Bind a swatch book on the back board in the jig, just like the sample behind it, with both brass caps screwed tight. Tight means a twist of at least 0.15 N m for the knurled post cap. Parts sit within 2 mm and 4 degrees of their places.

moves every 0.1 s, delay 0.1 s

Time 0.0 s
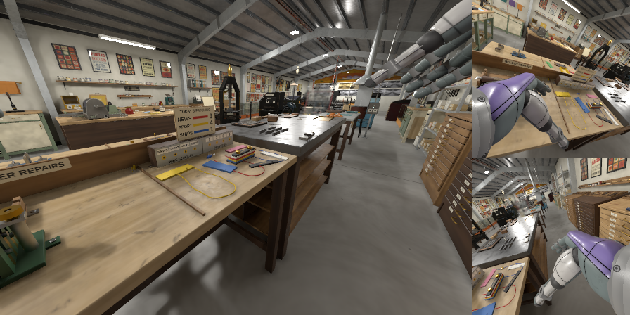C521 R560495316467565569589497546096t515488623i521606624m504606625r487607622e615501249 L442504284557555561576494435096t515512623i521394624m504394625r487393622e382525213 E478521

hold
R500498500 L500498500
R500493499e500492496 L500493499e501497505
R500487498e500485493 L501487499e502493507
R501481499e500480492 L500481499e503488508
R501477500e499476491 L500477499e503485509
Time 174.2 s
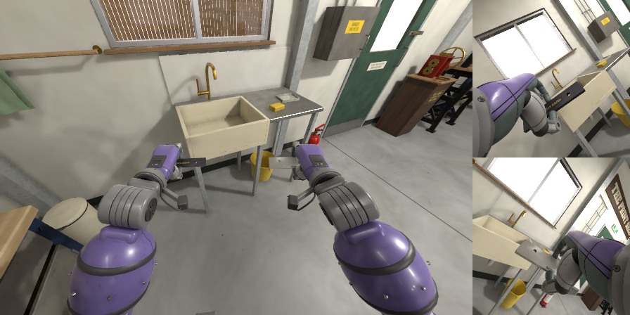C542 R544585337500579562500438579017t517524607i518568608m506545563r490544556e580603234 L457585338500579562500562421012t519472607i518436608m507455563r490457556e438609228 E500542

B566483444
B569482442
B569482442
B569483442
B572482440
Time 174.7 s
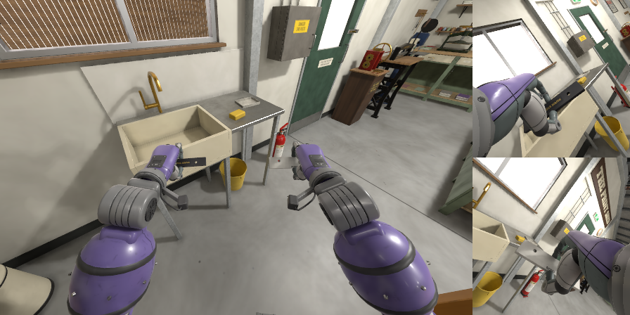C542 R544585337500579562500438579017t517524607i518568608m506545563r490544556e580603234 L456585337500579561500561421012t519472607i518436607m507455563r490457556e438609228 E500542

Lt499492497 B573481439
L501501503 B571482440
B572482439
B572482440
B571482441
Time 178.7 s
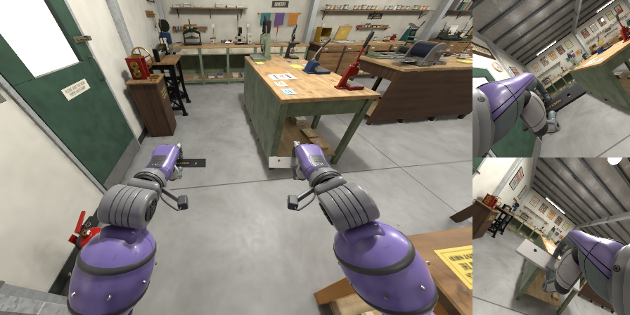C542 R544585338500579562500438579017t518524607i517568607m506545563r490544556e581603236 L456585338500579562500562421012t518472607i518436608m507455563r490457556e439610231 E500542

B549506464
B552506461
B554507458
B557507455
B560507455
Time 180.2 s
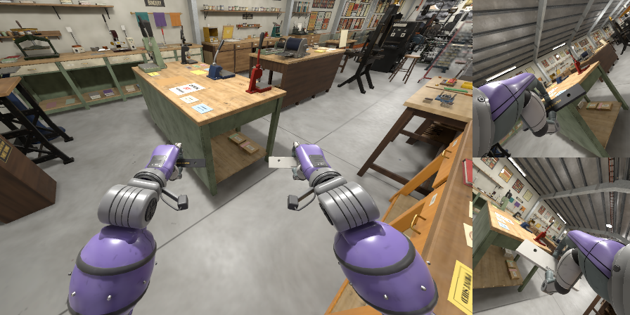C542 R544585337500579562500438579017t518524607i517568607m506545563r490544556e581603235 L456585338500579562500562421012t518472607i518436608m507455563r490457556e439610229 E500542

B574508444
B574508443
B573508444
B572508445
Rt499509496 B571508446
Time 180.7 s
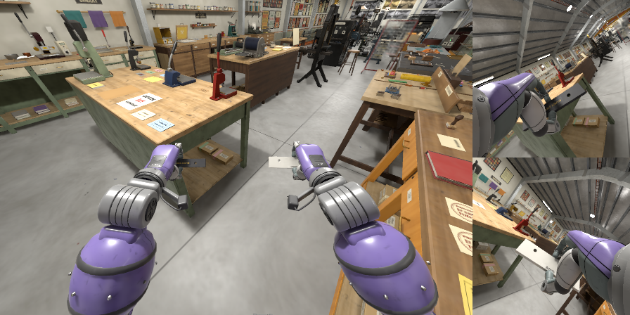C542 R544585337500579562500438579017t518524607i517568607m506545563r490544556e581603234 L456585338500579561500561421012t518472607i518436608m507455563r490457556e439609228 E500542

B571508446
B570507447
B568507448
B565507450
B565508450
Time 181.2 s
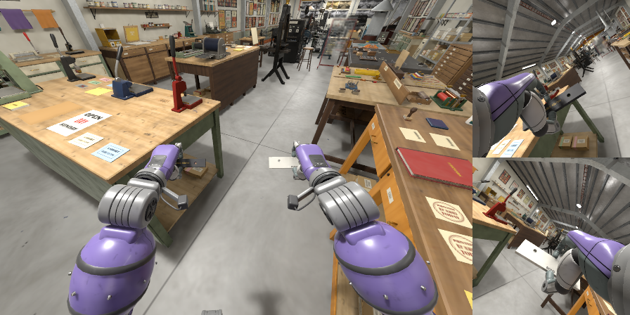C542 R544585337500579562500438579017t517524607i517569607m506545563r490544556e581603234 L456585338500579561500561421012t518472607i518436608m507455563r490457556e439609228 E500542

B562507452
B559507455
B558507456
B554507459
B551506462
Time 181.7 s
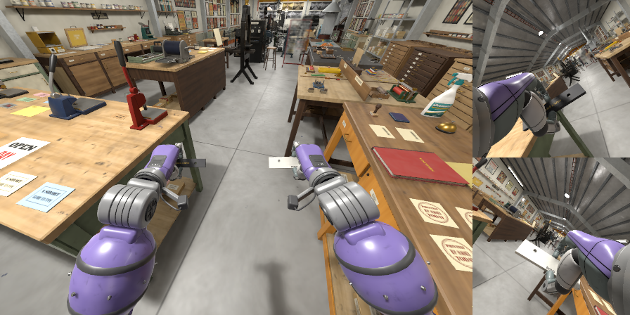C542 R544585337500579562500438579017t517524607i517569607m506545563r490544556e581603235 L456585338500579561500561421012t518472607i518435608m507455563r490457556e439609229 E500542

B548506463
B545506465
B542505468
Lt499493497 B538505472
B534505474
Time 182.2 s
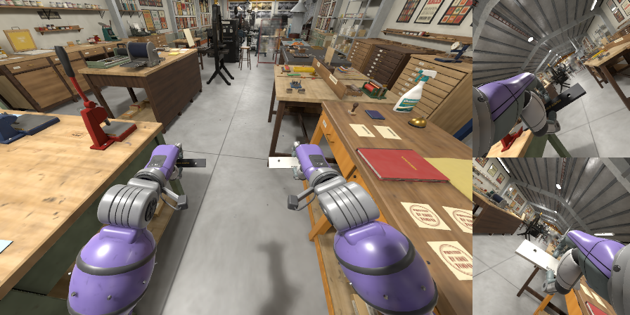C542 R544585337500579562500438579017t517524607i517569607m506545563r490544556e581603235 L456585338500579561500561421012t518472607i518435608m507455563r490457556e439609230 E500542

B530504476
B526504480
B523503483
B519503485
B515502488
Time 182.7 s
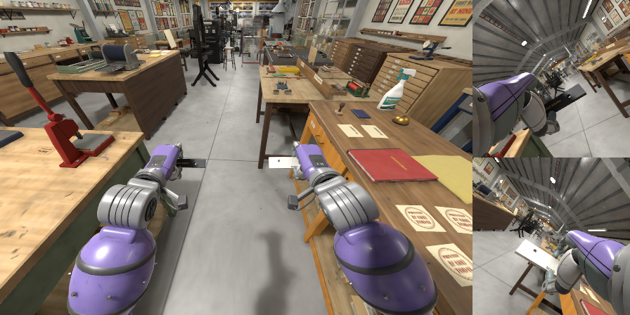C542 R544585337500579562500438579017t517524607i517569607m506545563r490544556e581603236 L456585338500579562500562421012t517472607i518435608m507455563r490457556e439610232 E500542

B510502492
B506501496
hold
B504500500
B509500501
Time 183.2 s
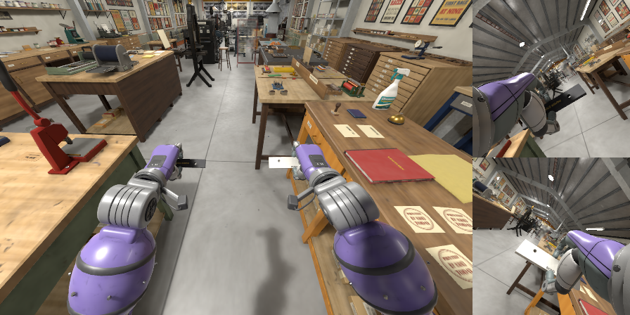C542 R544585337500579562500438579017t517524607i517569607m506545563r490544556e581603237 L456585338500579562500562421012t517472607i518435608m507455563r490457556e439610233 E500542

B516500501
B523500502
B530501502
B535501503
B540501503
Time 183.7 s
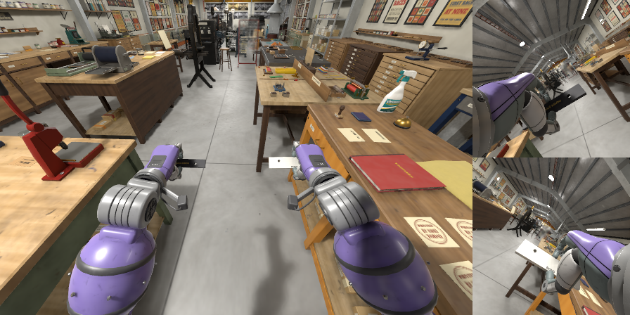C542 R544585337500579562500438579017t517524607i517569607m506545563r490544556e580603235 L456585338500579562500562421012t517472607i518435608m507455563r490457556e438610232 E500542

B545500503
B549500504
B555501505
B559501505
B562501505
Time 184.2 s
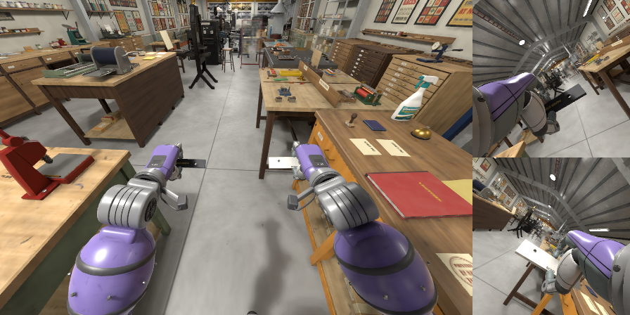C542 R544585337500579562500438579017t517524607i517569607m506545563r490544556e580603234 L456585338500579562500562421012t517472607i518435608m507455563r490457556e438610230 E500542

B565501505
B568501505
B569501505
B570501505
B572502506
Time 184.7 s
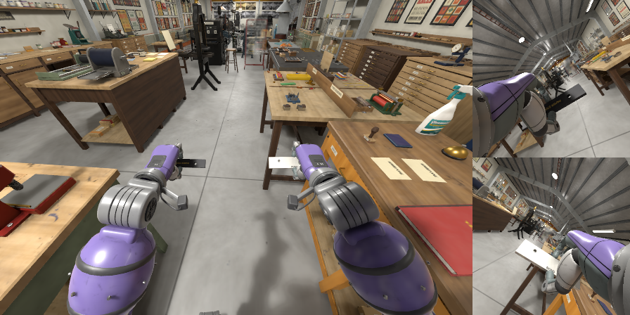C542 R544585337500579562500438579017t517524607i517569607m506545563r490544556e581603233 L456585338500579562500562421012t517472607i518435608m507455563r490457556e439610230 E500542

B571502506
B573501506
B570501505
B569501505
B568501505
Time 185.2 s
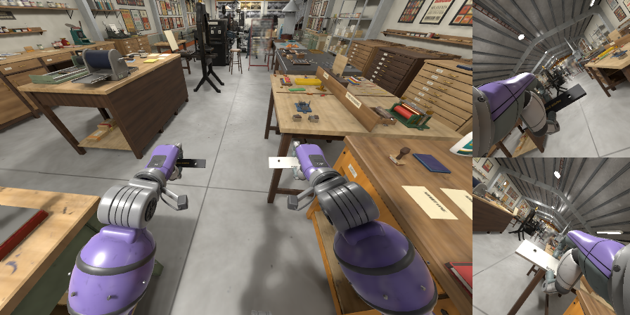C542 R544585337500579562500438579017t517524607i517569607m506545563r490544556e580603232 L456585338500579562500562421012t517472607i518435608m507455563r490457556e438609229 E500542

B564501505
B562501505
B558501505
B553501504
B550501504
